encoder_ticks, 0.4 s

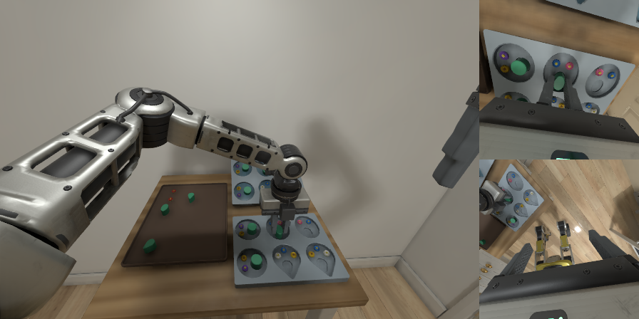R joints 140 37 -102 102 -47 101 -115, 344 -138 334, 0 0 -100, 0 -100 0, 110. L joints 104 23 -118 91 103 -68 91, 469 92 30, 1 0 -100, 48 -88 1, 20. Torso joints 331. Base. Camera 121 40 430, 78 39 -49, 44 -90 0
3646,2469,890,3209,1513,3196,739,110,3227,2309,711,3083,3216,1275,3088,20,331,0,0,2048

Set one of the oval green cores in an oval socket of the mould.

3646,2469,890,3209,1513,3196,739,110,3224,2307,711,3078,3218,1274,3087,32,331,0,0,2048
